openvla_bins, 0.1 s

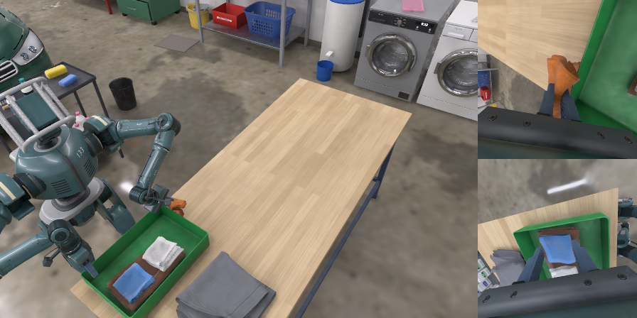R -537 403 1270, 25 80 55, -76 -18 62, 51. L -304 186 1543, 38 23 90, -44 90 -4, 12. Base. Camera 1350, -4 -72 -69

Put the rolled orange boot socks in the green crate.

128 128 128 128 128 128 119 125 134 129 128 128 128 14 128 128 128
